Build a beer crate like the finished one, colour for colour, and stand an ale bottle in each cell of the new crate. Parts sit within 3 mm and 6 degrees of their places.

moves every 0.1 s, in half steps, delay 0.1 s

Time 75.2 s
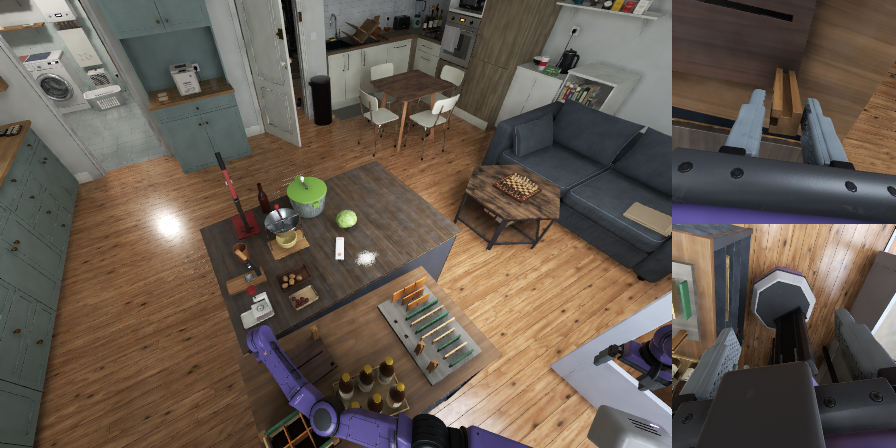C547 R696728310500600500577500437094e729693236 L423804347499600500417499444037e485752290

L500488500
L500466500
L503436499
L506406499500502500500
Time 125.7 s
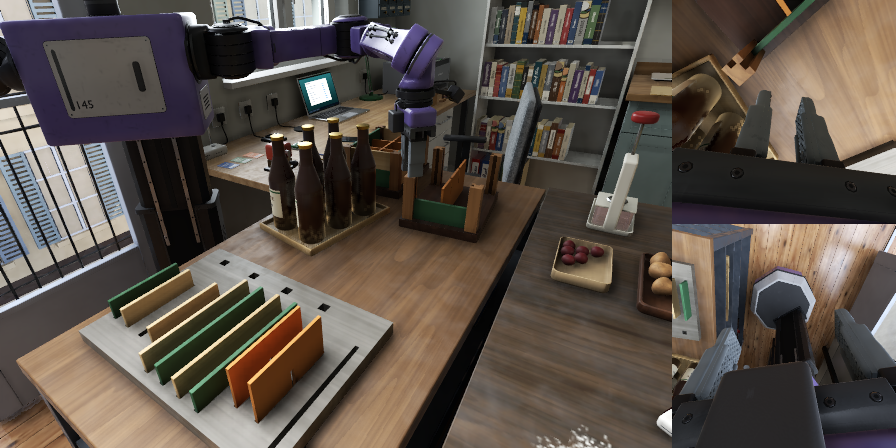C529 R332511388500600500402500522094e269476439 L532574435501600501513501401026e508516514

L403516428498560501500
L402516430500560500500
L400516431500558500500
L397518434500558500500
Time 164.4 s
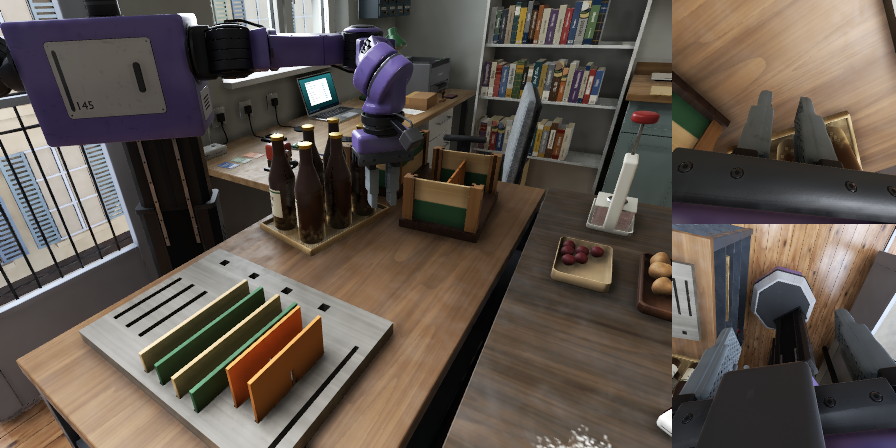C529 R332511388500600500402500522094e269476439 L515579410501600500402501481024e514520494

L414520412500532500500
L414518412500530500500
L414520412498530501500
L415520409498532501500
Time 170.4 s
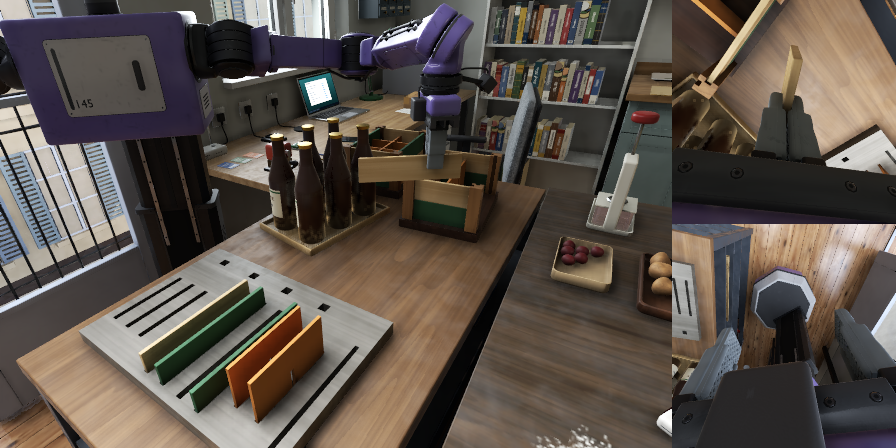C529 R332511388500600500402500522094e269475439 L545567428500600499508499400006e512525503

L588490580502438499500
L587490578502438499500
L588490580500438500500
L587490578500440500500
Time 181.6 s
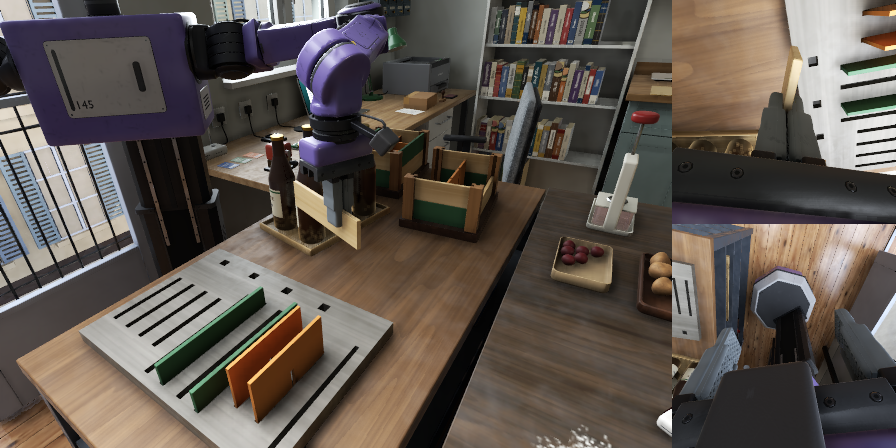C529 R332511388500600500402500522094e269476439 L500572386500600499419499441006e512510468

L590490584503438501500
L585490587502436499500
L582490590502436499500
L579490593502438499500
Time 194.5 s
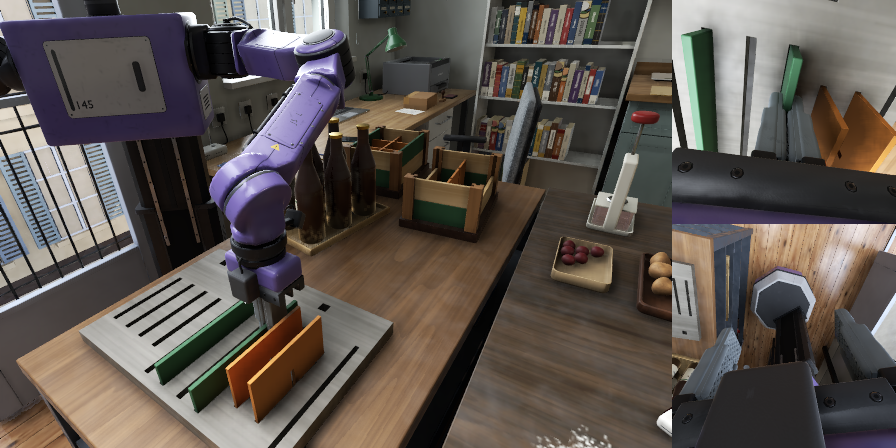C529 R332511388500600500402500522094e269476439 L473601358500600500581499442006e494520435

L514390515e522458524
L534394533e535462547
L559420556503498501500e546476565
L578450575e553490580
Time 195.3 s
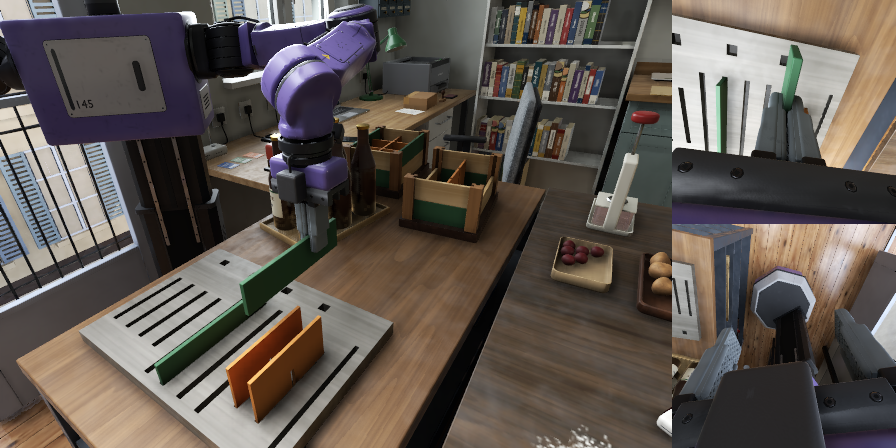C529 R332511388500600500402500522094e269476439 L491575375500600500582499443006e508511457

L593488589500496500500
L594488590
L594488590
L594488590503498501500
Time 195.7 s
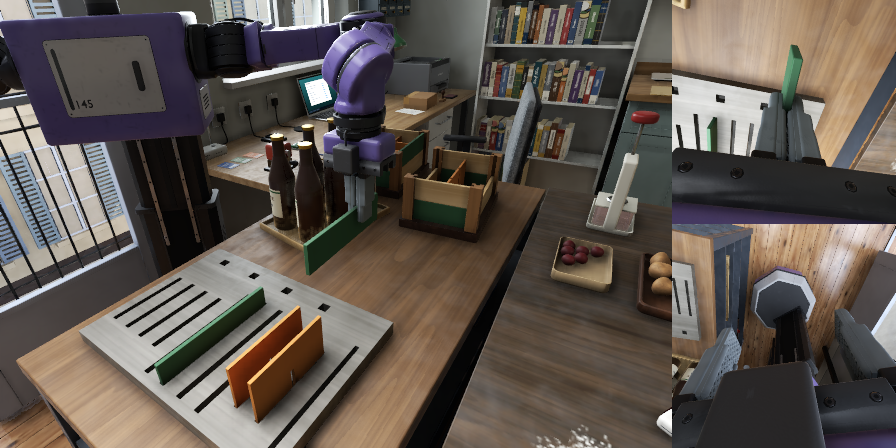C529 R332511388500600500402500522094e269476439 L508572391500600499583499445006e514514476

L594488590
L594488590502496499500
L594488590
L594488590
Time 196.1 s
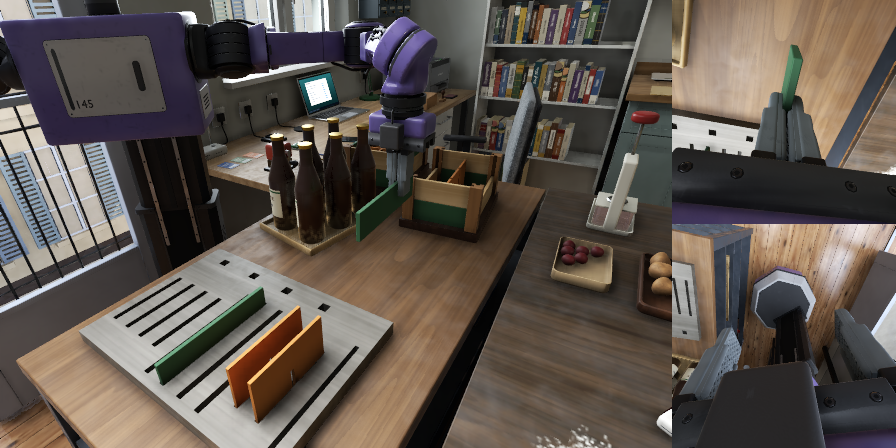C529 R332511388500600500402500522094e269476439 L526570408500600499584500446006e514519491

L594488590502498499500
L594488590502496499500
L593488589
L593486589500498500500
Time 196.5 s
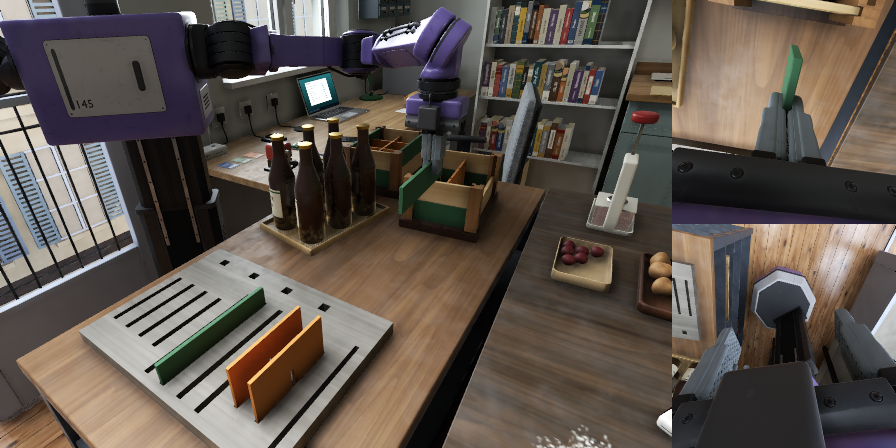C529 R332511388500600500402500522094e269476439 L543568425500600500585500447006e512524502

L594486590500498500500
L594486590500496500500
L596488589
L594488590502498499500
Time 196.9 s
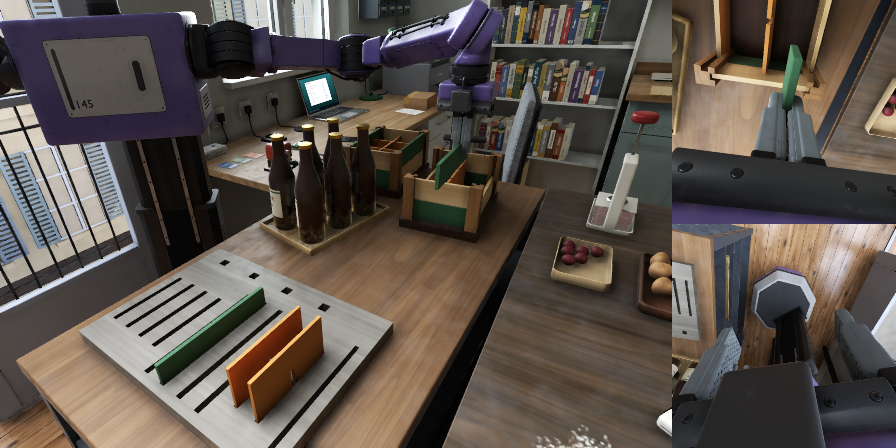C529 R332511388500600500402500522094e269476439 L561565441500600499586500449006e511526507

L593492589502498499500
L592500587502496499500
L577516573
L551532551
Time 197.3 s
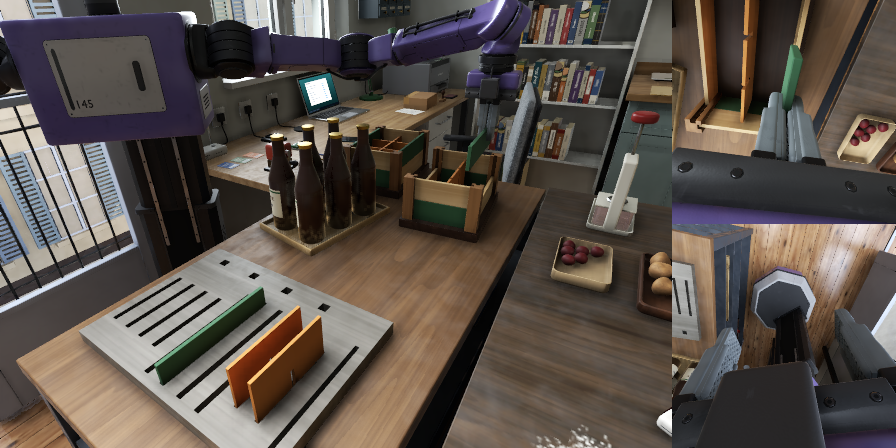C529 R332511388500600500402500522094e269476439 L578564457499600499587501450006e511525505

L527538526
L511530510
L504516502
hold
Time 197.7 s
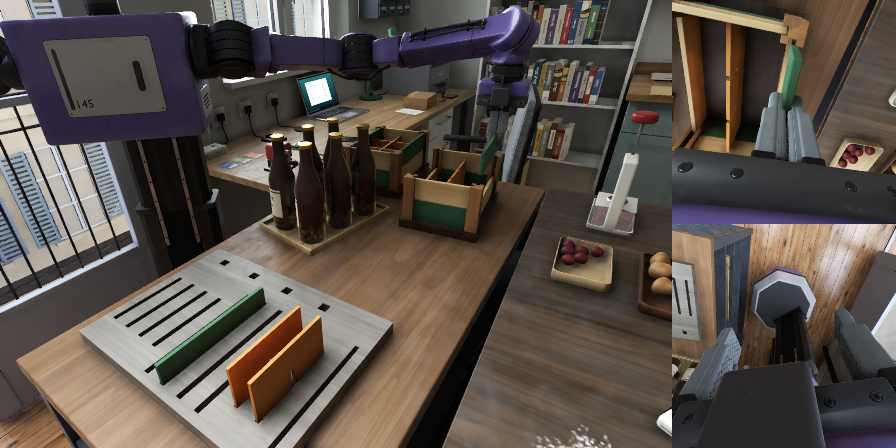C529 R332511388500600500402500522094e269476439 L585570464500600500587500451006e512525504

hold
hold
L498508501
L497516502
L497520502
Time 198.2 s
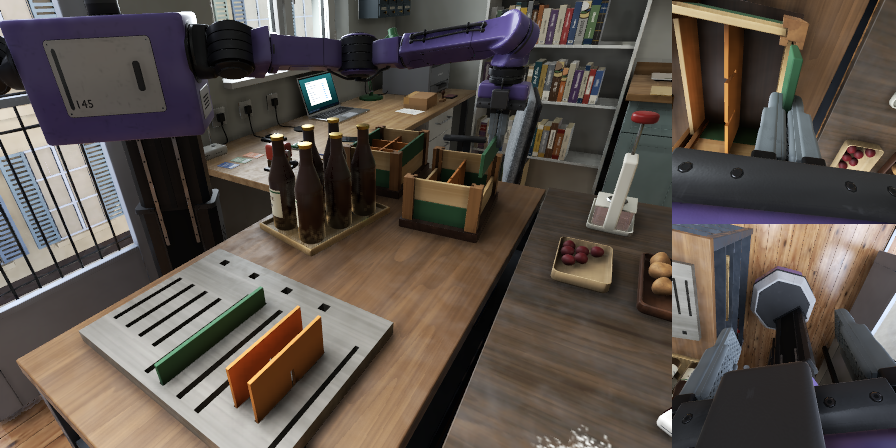C529 R332511388500600500402500522094e269476439 L585571464500600500587500451006e512526504

L498516501
L500518500
L500522500
L500518500
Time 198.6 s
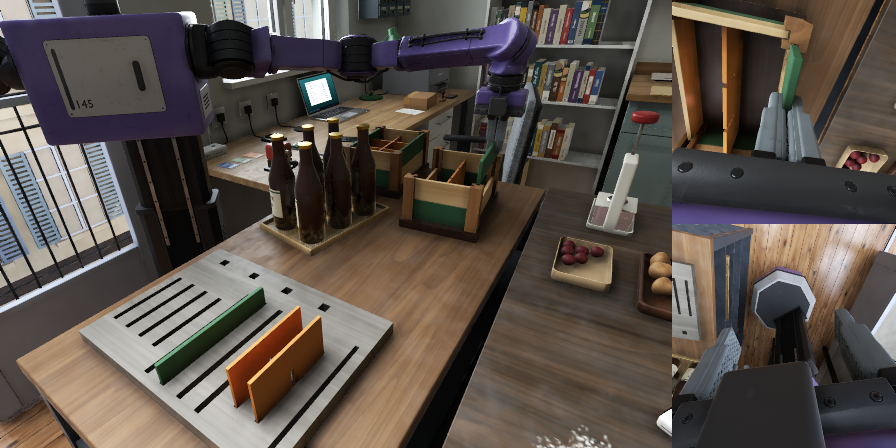C529 R332511388500600500402500522094e269476439 L585575464500600500587500451006e511526505

hold
hold
hold
hold
hold
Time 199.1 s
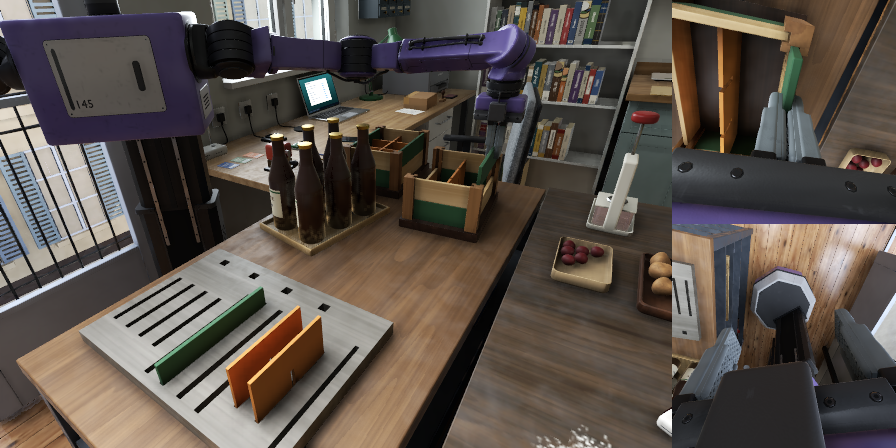C529 R332511388500600500402500522094e269476439 L585577464500600500587500451006e511527505

L500516500
L500534500
L500550500
L500552500
L500540500
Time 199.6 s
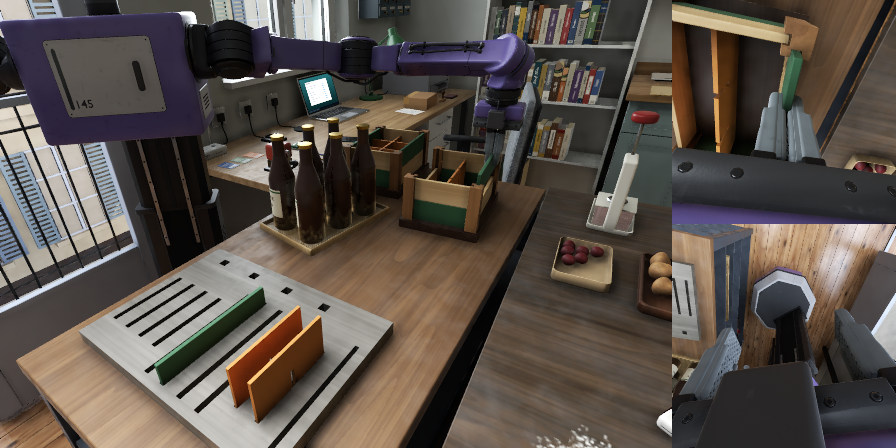C529 R332511388500600500402500522094e269476439 L585582464500600500587500451006e511527505

L500522500500500500511
hold
hold
hold
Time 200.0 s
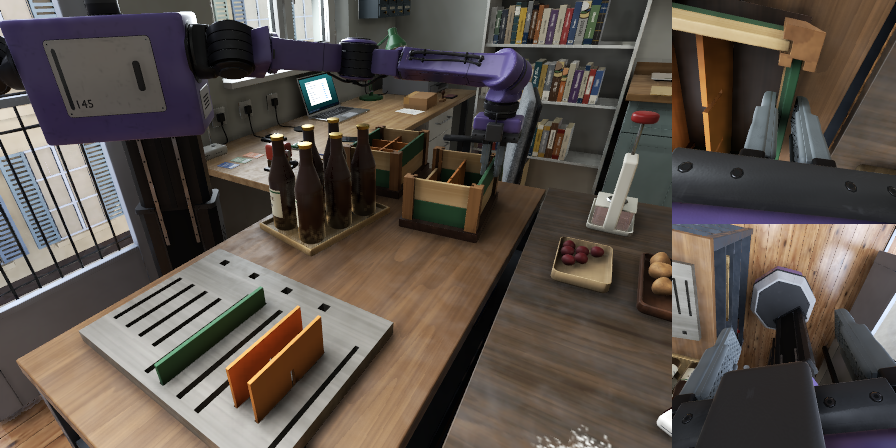C529 R332511388500600500402500522094e269476439 L585588464500600500587500451017e511527504

hold
hold
L498480501
L497456499
L495422496499504498500
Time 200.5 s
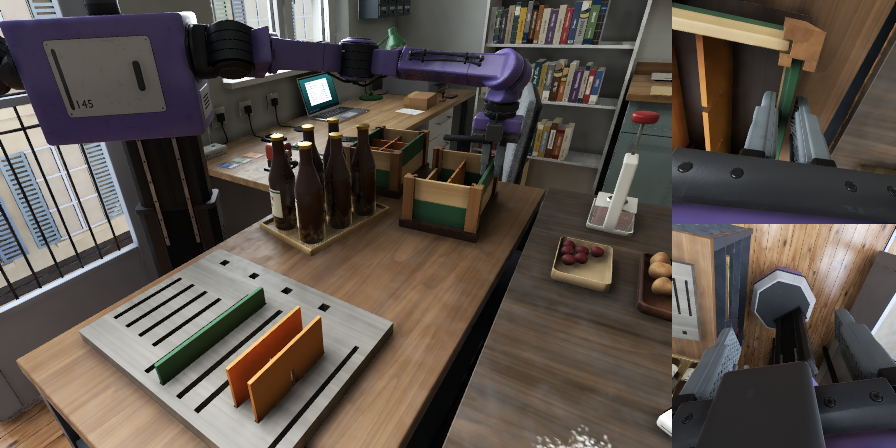C529 R332511388500600500402500522094e269476439 L585587464500600500587500451017e511527504

L487402489500508500500
L464408471500524500500
L440430450500540500507
L421462435500554500500
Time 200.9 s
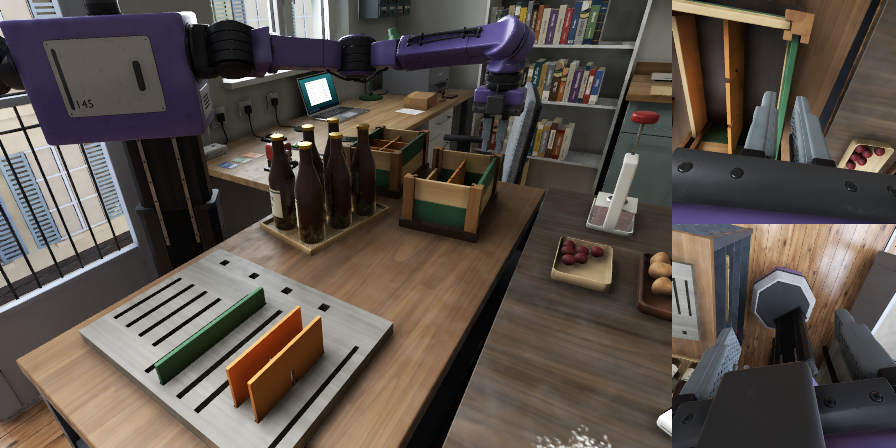C529 R332511388500600500402500522094e269476439 L582571462500600500584500445017e511526506

L413488429501558502500
L409508426501560502500
L406518426501562502500
L406520426501562502500
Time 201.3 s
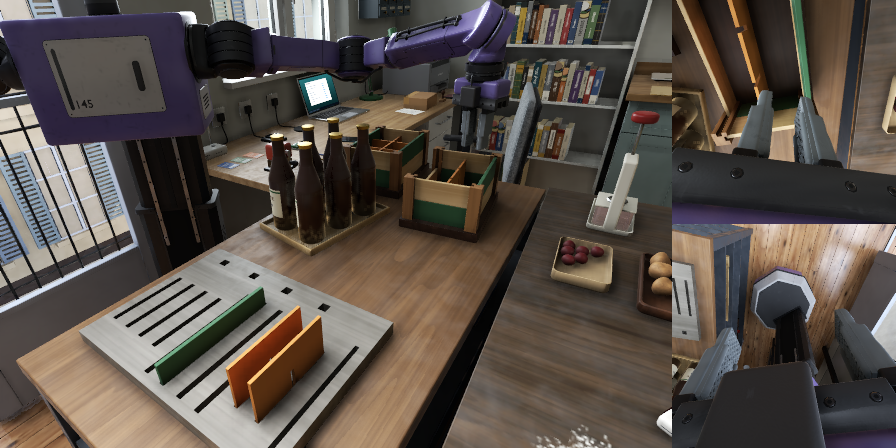C529 R332511388500600500402500522094e269476439 L567567450501600500560500420024e510527509

L406522426501562502500
L408522425499560503500
L407522423498562501500
L407520423498562501500
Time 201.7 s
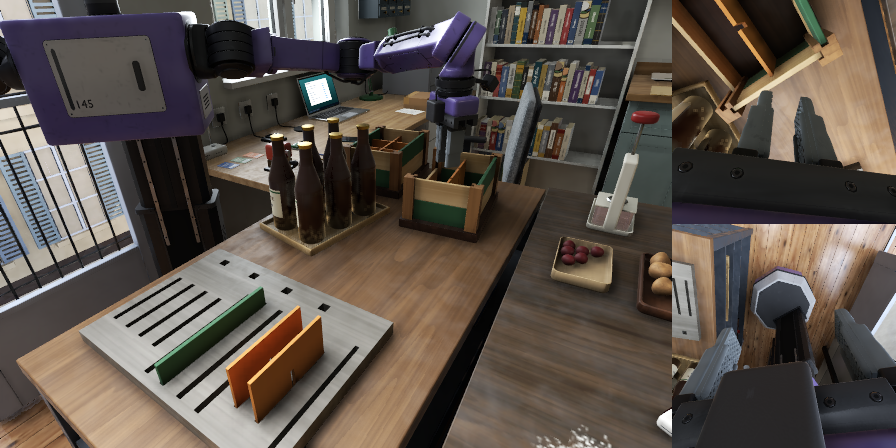C529 R332511388500600500402500522094e269476439 L550570436501600501524500403024e510528508

L406520426500562500500
L406520426501560502500
L406522426499560503500
L408522425499560503500
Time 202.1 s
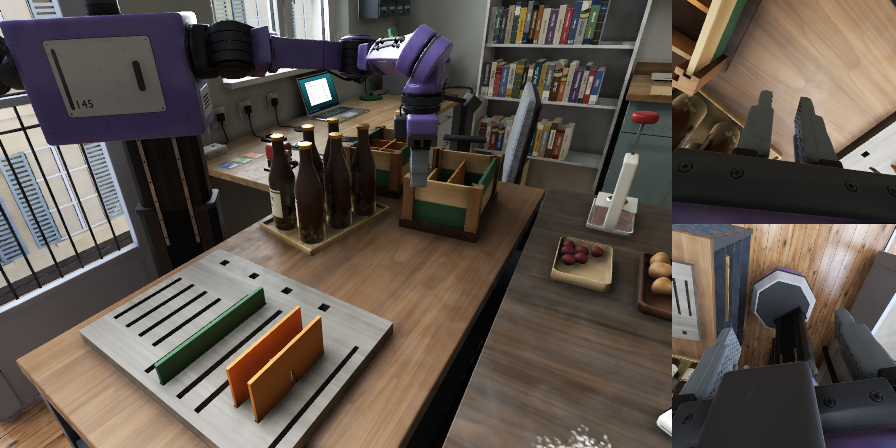C529 R332511388500600500402500522094e269476439 L533574422501600500485501401024e512526503

L409520426498562501500
L409520426498562501500
L409520426498560501500
L408520425500560500500
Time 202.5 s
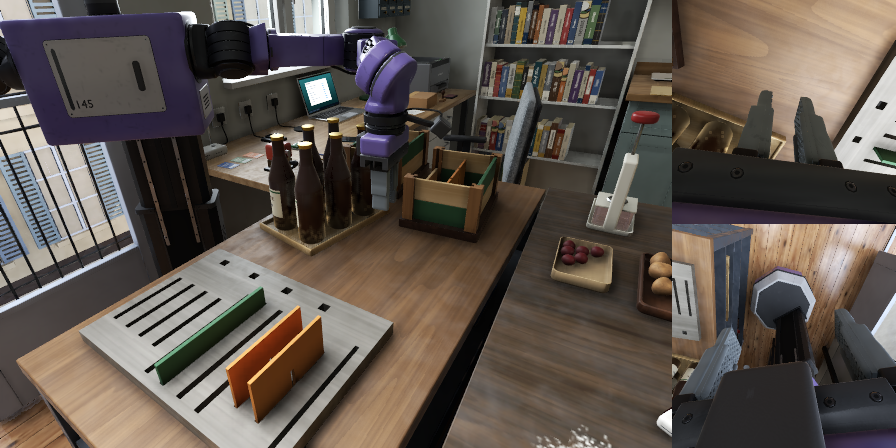C529 R332511388500600500402500522094e269476439 L516578408501600500448500415024e514520492

L408520425500560500500
L408520425498562501500
L407522427499560503500
L409520426499560503500
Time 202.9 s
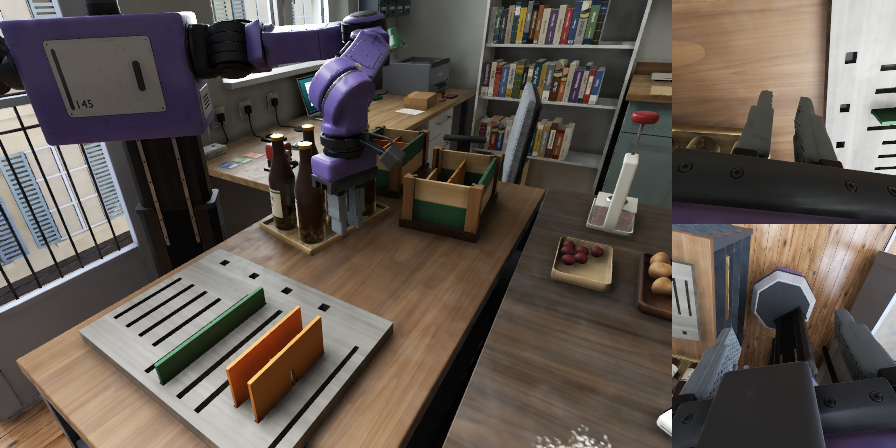C529 R332511388500600500402500522094e269476439 L499582394501600500419501441024e514513475

L409520426500560500500
L408520425498562501500
L408520425498562501500
L409520426498560501500e451504411
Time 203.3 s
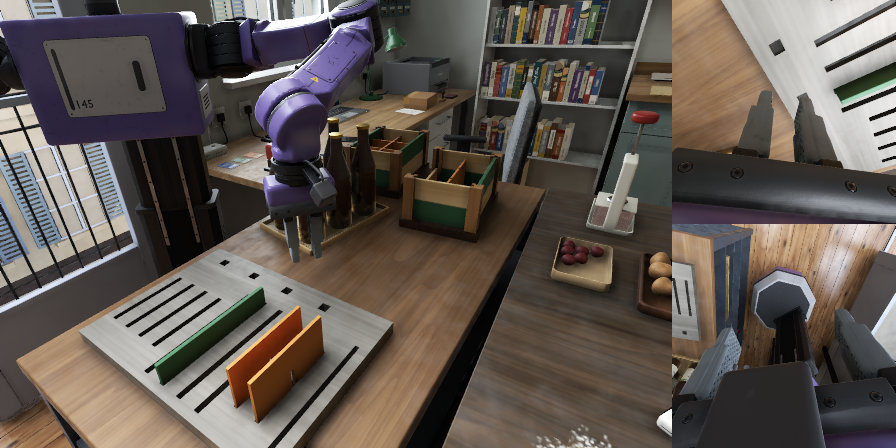C529 R332511388500600500402500522094e269476439 L482586380501600501403501477024e508509456

L409520426498560501500e446512414
L409520426498560501500e440518415
L408518425498560501500e431518416
L408520425498560501500e424522420
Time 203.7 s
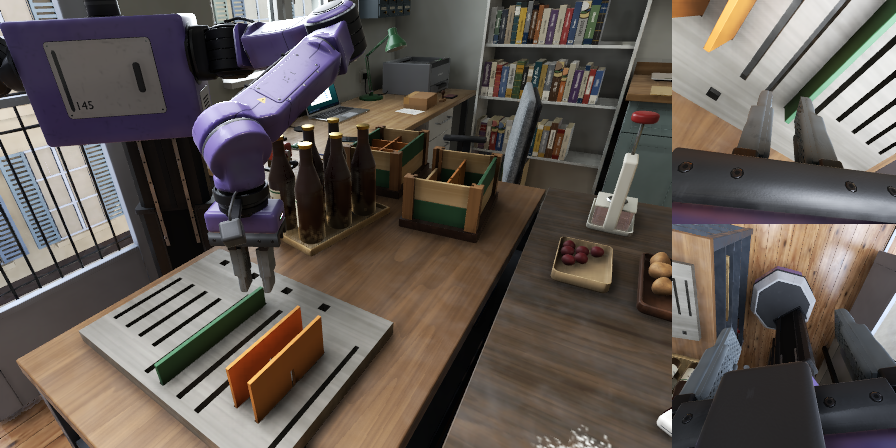C529 R332510388500600500402500522094e269476439 L465589366500600501401500516024e498510440

L413520429498558501500e424530429
L427516441498548501500
L448512456498536501500
L471508475
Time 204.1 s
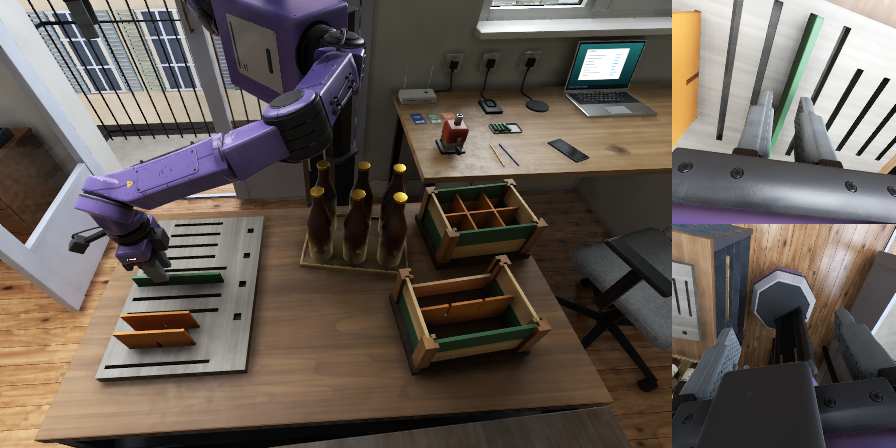C548 R358566461500600500456500590094e359531542 L405649348501600501485500599024e483571366

L486502502500508502500
hold
hold
hold
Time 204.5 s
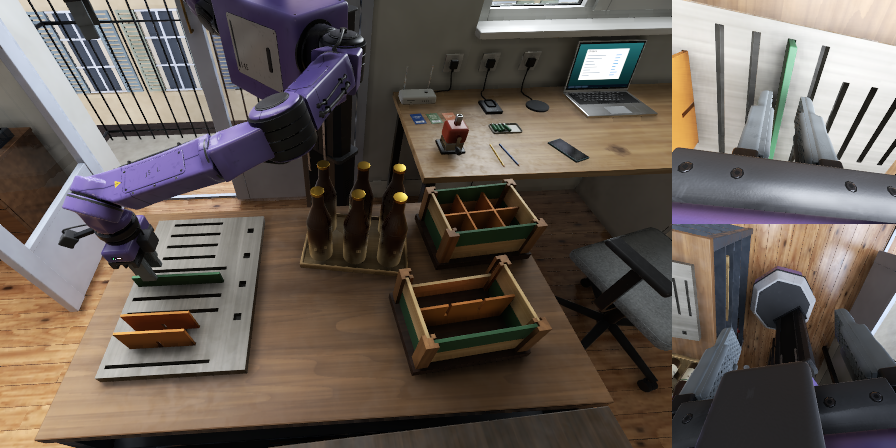C548 R358567461500600500456500590094e359531542 L400650349500600500494500600024e479572367

L498518498
L498536498
L500548498
L500544500
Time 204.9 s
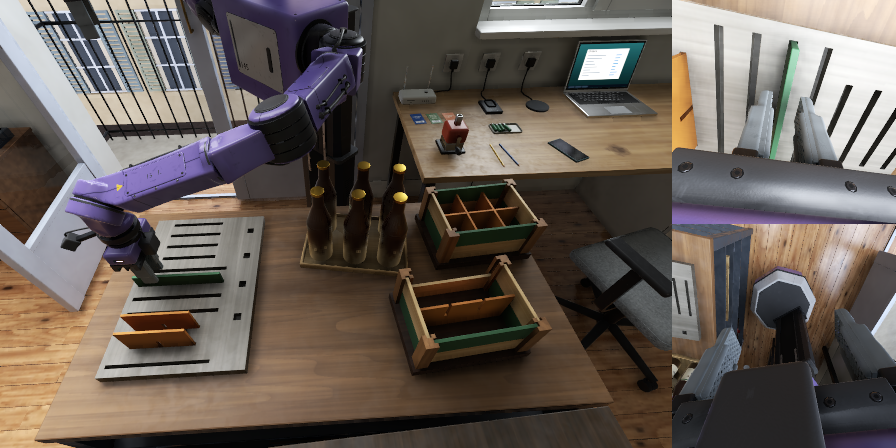C548 R358567461500600500456500590094e359531542 L400653348500600500494500600024e478574368

L500528500
L500514500500500500476
L500504500
hold
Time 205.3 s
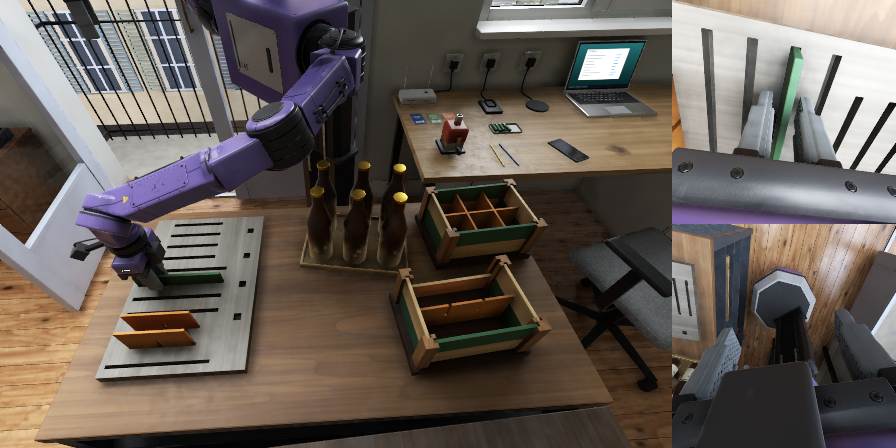C548 R358567461500600500456500590094e359531542 L400659348500600500494500600010e477576368

hold
L500498500
L500480500
L502454500
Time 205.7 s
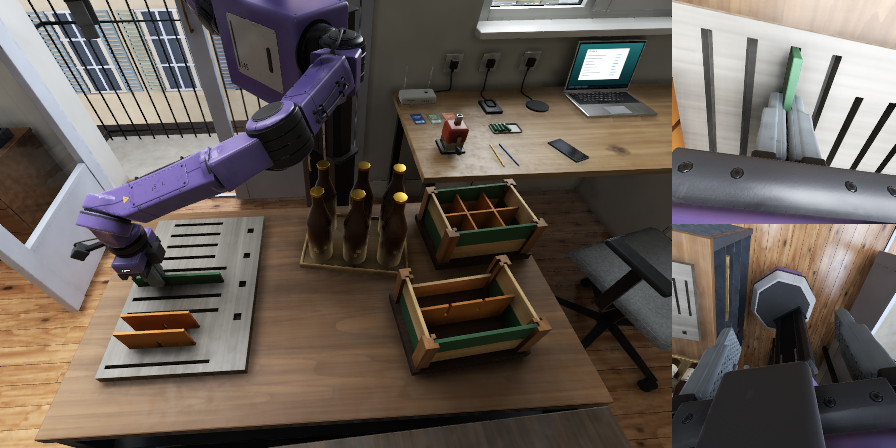C548 R358567461500600500456500590094e359531542 L400659348500600501494499600006e477577368

L502418498e517464494
L508394497500496500500e527452494
L528390484500482500500e542448491
L555404467500466500500e558452488
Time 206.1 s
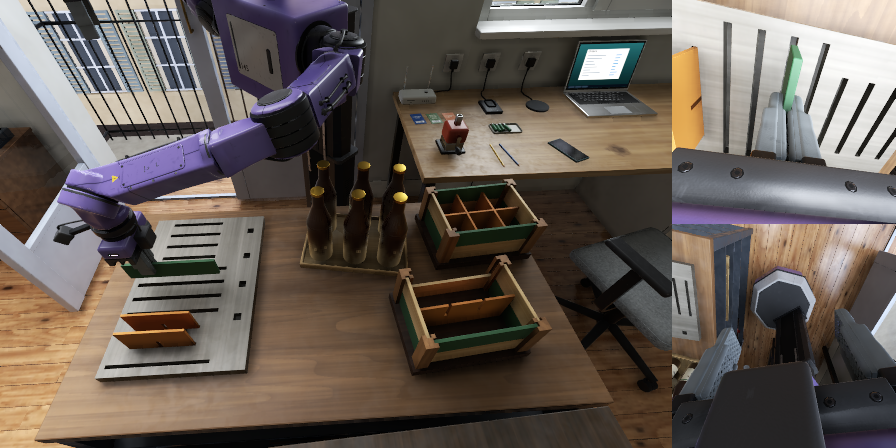C548 R358567461500600500456500590094e359532542 L401643348499600500492500600006e480571367

L581436452500452500500
L598464445500444498500
L608484444502438498500
L610490446502438498500
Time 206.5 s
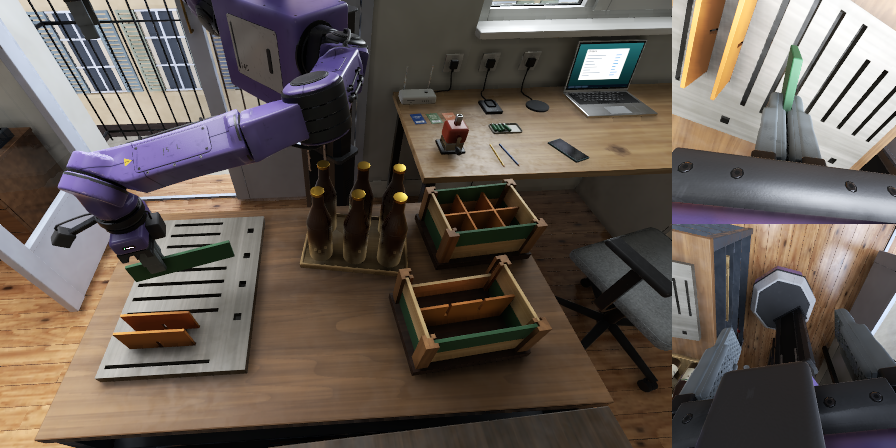C548 R358567461500600500456500590094e359532542 L416632339499600500462500592006e493563365

L610490450500438500500e591496500
L611490455500438498500e588504504
L615490459500436498500
L616490461500436498500
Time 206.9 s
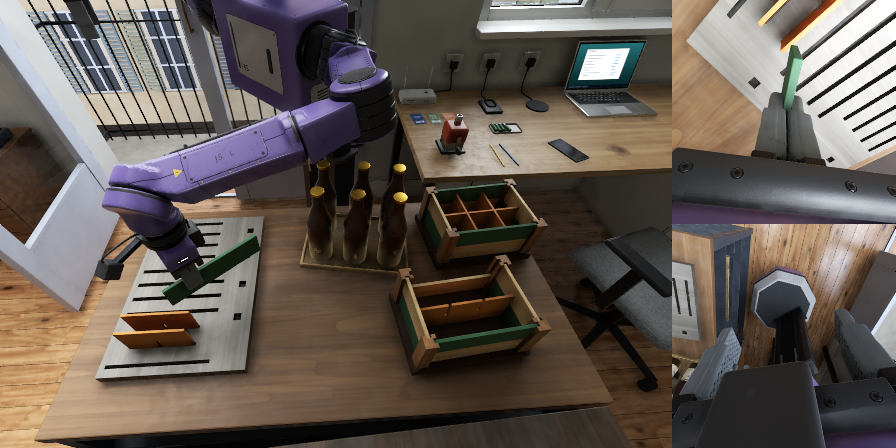C548 R358567461500600500456500590094e359532542 L436630330499600500428500570006e510562365

L616490465500438500500
L617490469500438500500
L618490476500438498500
L620488480500438498500
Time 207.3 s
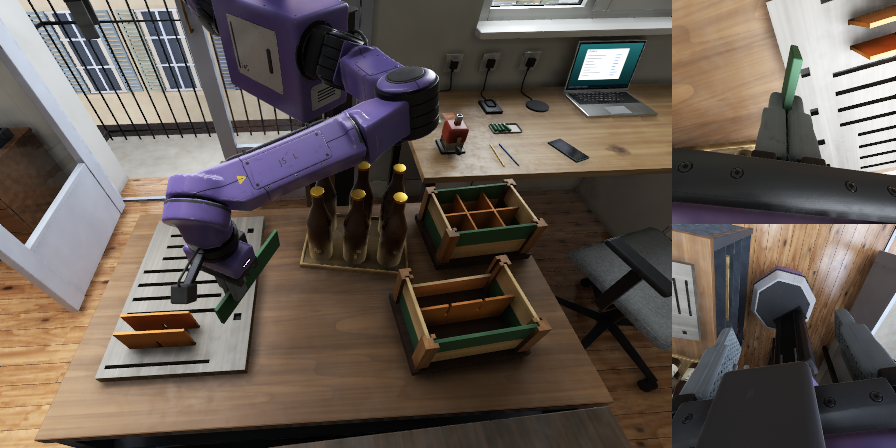C548 R358567461500600500456500590094e359532542 L458628324499600499406499535006e527563368

L619488484502438498500
L621490488502438500500
L622490492500438498500
L621490498500438498500
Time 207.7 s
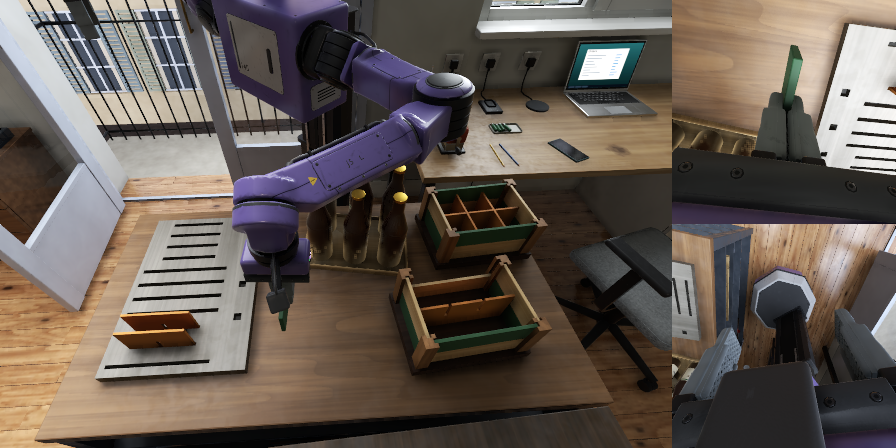C548 R358567461500600500456500590094e359532542 L481626321499600500400499495006e542568375

L621488502500438498500
L620490508500438498500
L621490512500438498500
L621490518502438498500
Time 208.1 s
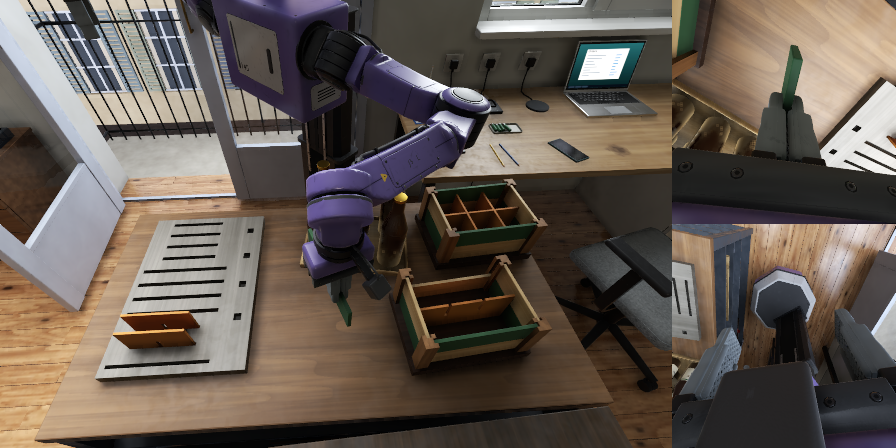C548 R358567461500600500456500590094e359532542 L503624322499600499410499456006e555579385

L620488522502438498500e540536560
L620488526502438498500
L619488530500438498500
L618488534500438498500
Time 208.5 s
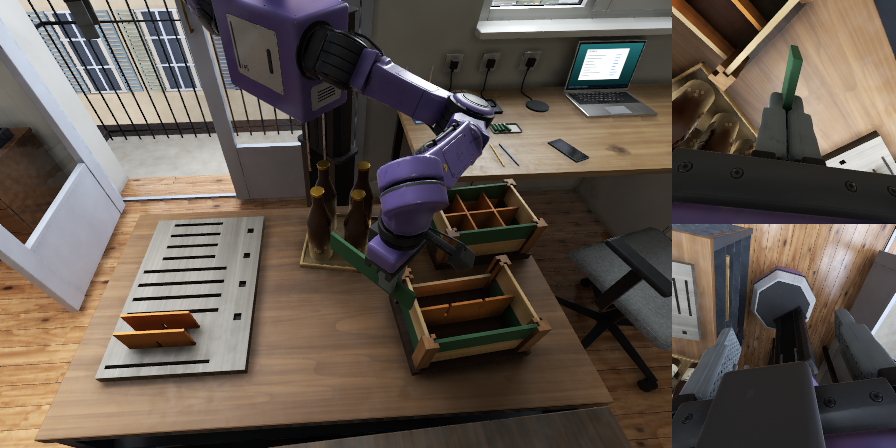C548 R358567461500600500456500590094e359532542 L525622326499600500434499425006e563587397

L616488540500438498500
L615488544502438498500
L613488548502438498500
L612490550502438498500
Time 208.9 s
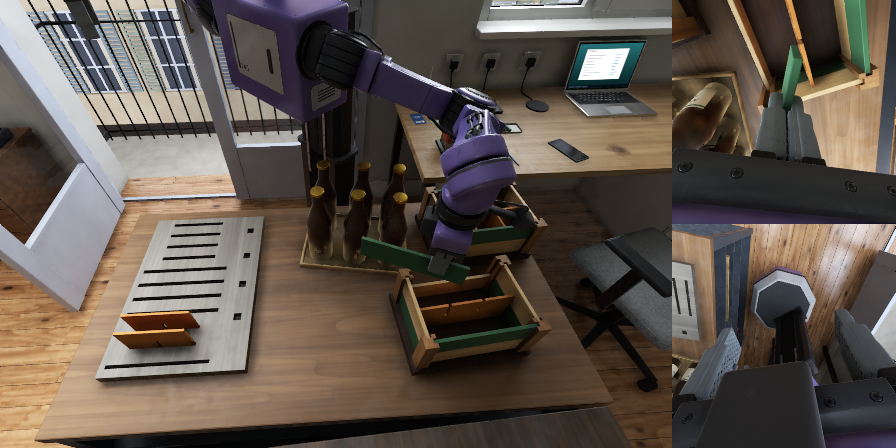C548 R358567461500600500456500590094e359532542 L547620333499600500469499405006e568590409

L608496551500438500500e517506565
L600508552500442500500e512512560
L573526540500456500500
L543538524502474498500
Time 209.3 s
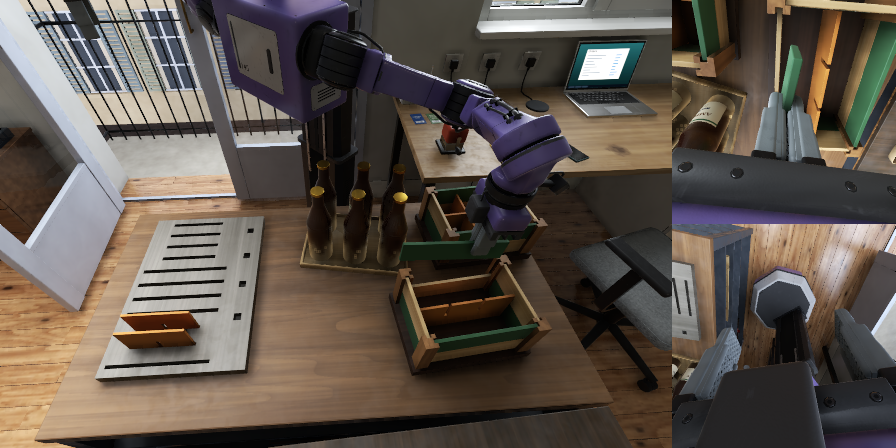C548 R358567461500600500456500590094e359532542 L566621343499600500508500400006e572591421

L519534511500488498500
L506524503
hold
hold
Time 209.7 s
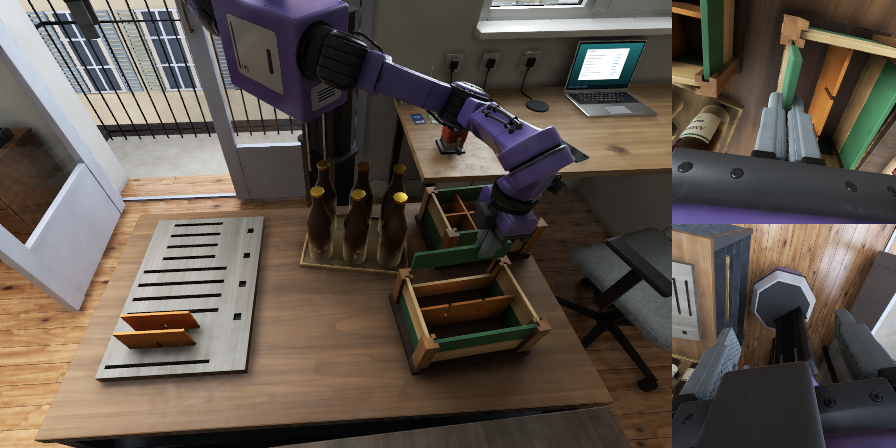C548 R358567461500600500456500590094e359532542 L570627345500600500516500401006e572595426

hold
hold
L500500500
L500502500
L502508500
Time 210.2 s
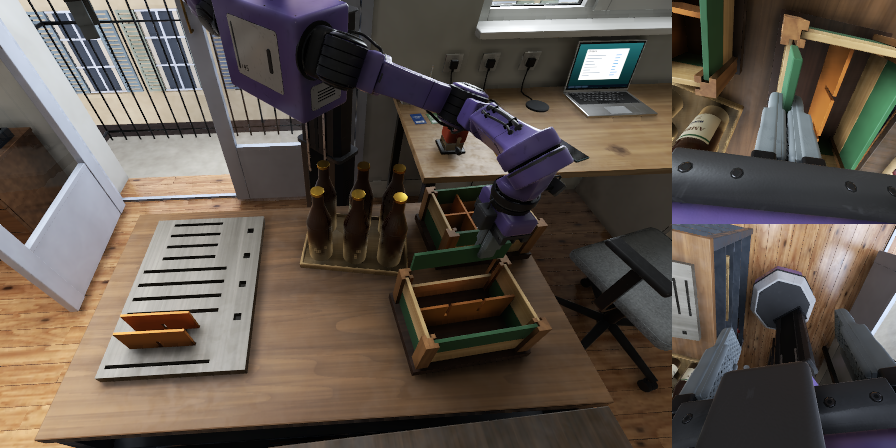C548 R358567461500600500456500590094e359532542 L570627345500600500516500401006e572595426

L502516500
L502518500
L500516500
L500518500
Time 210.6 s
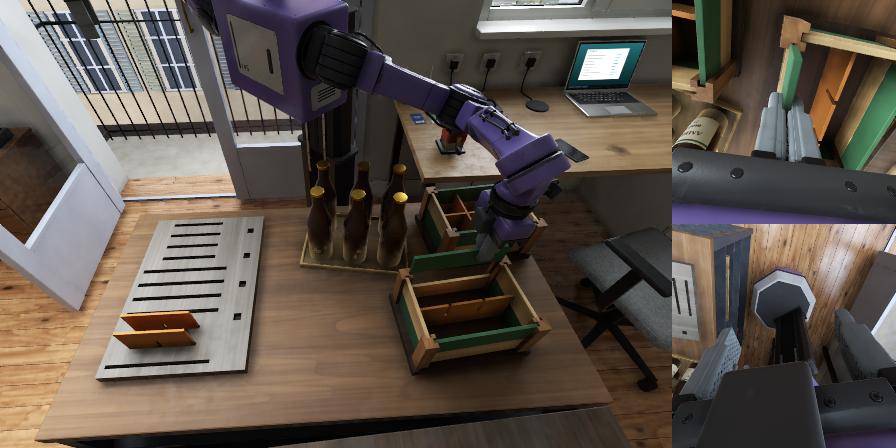C548 R358567461500600500456500590094e359532542 L571629345500600500516500401006e571597426

L500522500
L500516500
L500508500
hold
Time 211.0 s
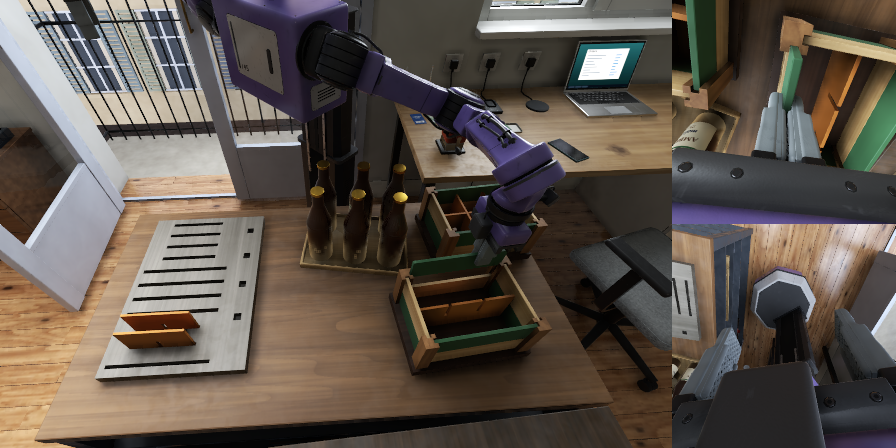C548 R358567461500600500456500590094e359532542 L570633345500600500516500401006e571599426

hold
hold
L500516502e494516499
L500534500e490528503
L500550500e486536502
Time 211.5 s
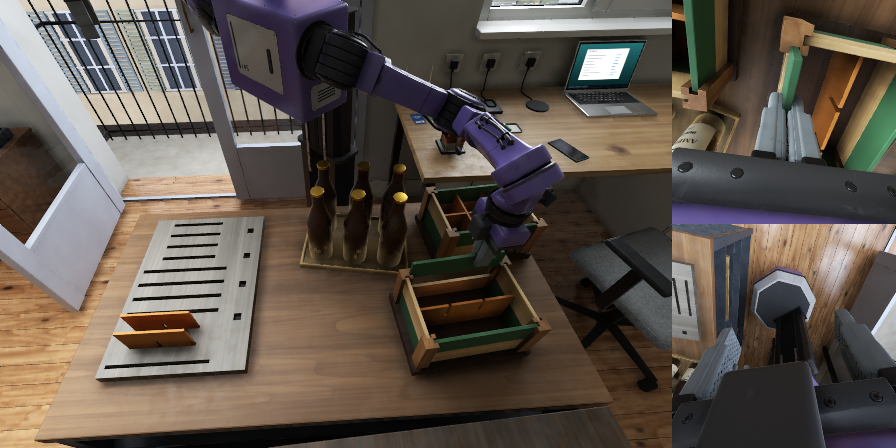C548 R358567461500600500456500590094e359532542 L571635345500600500516500401006e570599427

L500552500
L500540500
L500524500500500500511
hold
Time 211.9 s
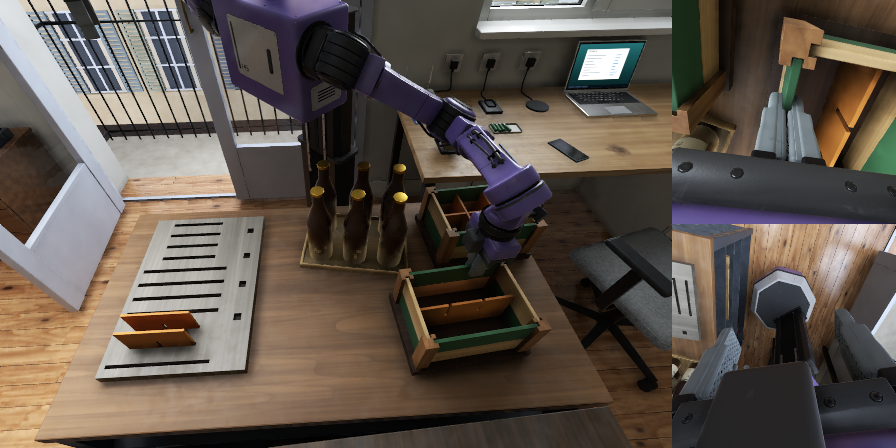C548 R358567461500600500456500590094e359532542 L571643345500600500516500401006e568605427

hold
hold
L500500500
hold
hold
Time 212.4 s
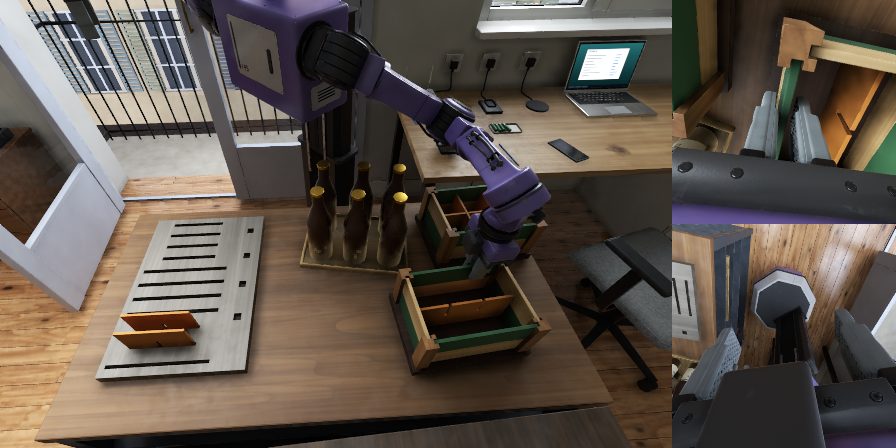C548 R358567461500600500456500590094e359532542 L571644345500600500516500401017e568606427

L500478500
L498452500
L488420498e517454490
L470406496500500500507e518446484
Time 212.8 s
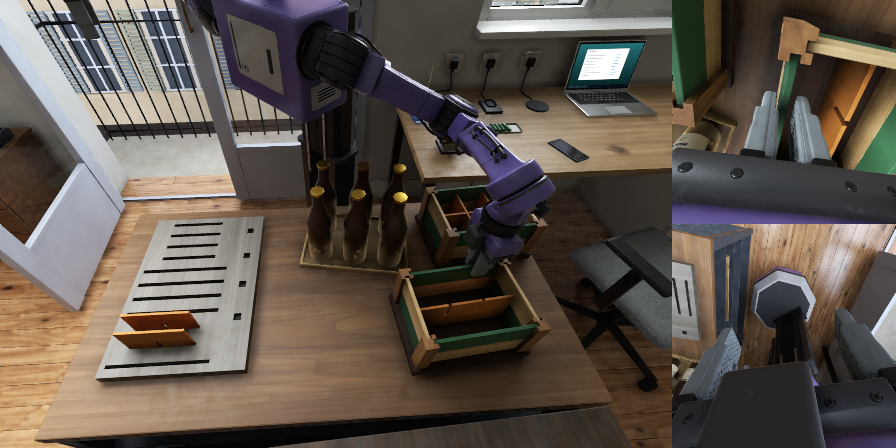C548 R358567461500600500456500590094e359532542 L570638345500600500516500401017e569603427

L433432487
L400472478500502500500
L378502473
L375512473502504500500
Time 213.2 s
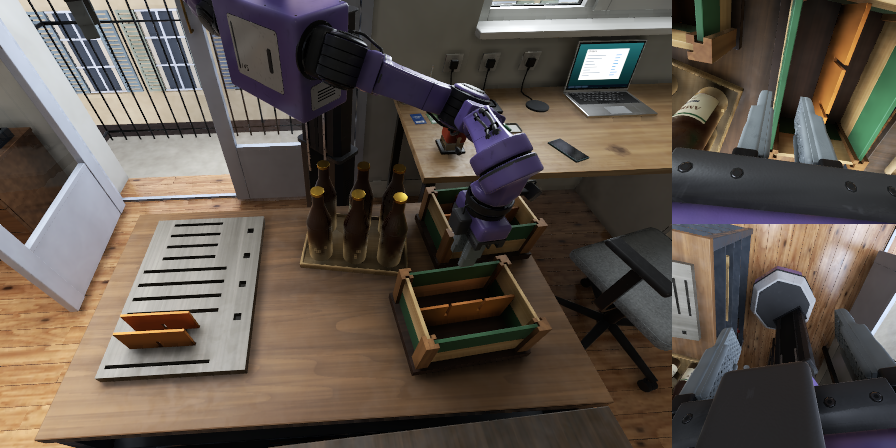C548 R358567461500600500456500590094e359532542 L557628342501600499516499401024e571595423

L375514473e489486444
L374514475
L374512475500502502500
L372512475
